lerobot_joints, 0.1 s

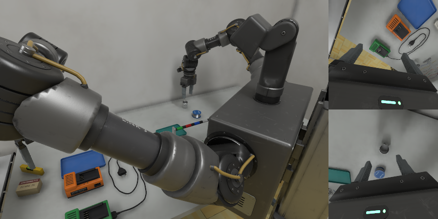R joints -51 141 32 93 -56 26 137, 556 -422 103, 4 0 -100, 1 -100 0, 70. L joints 146 41 -139 100 -78 37 135, 487 404 249, 0 0 -100, 0 -100 0, 110. Torso joints 619. Base. Camera -36 553 636, 54 -68 -49, -79 -62 -1
{"right_j1.pos": -51.2, "right_j2.pos": 141.2, "right_j3.pos": 32.5, "right_j4.pos": 93.0, "right_j5.pos": -56.4, "right_j6.pos": 26.1, "right_j7.pos": 137.3, "right_grip.pos": 64, "left_j1.pos": 146.2, "left_j2.pos": 41.2, "left_j3.pos": -138.8, "left_j4.pos": 100.2, "left_j5.pos": -77.8, "left_j6.pos": 37.2, "left_j7.pos": 135.3, "left_grip.pos": 100, "t1.pos": 619.0, "forward.pos": 0.0, "left.pos": 0.0, "turn_left.pos": 0.0}

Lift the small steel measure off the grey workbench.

{"right_j1.pos": -51.7, "right_j2.pos": 141.3, "right_j3.pos": 32.6, "right_j4.pos": 92.7, "right_j5.pos": -55.9, "right_j6.pos": 25.7, "right_j7.pos": 137.3, "right_grip.pos": 64, "left_j1.pos": 146.2, "left_j2.pos": 41.2, "left_j3.pos": -138.8, "left_j4.pos": 100.2, "left_j5.pos": -77.8, "left_j6.pos": 37.3, "left_j7.pos": 135.2, "left_grip.pos": 100, "t1.pos": 619.0, "forward.pos": 0.1, "left.pos": 0.0, "turn_left.pos": 0.0}
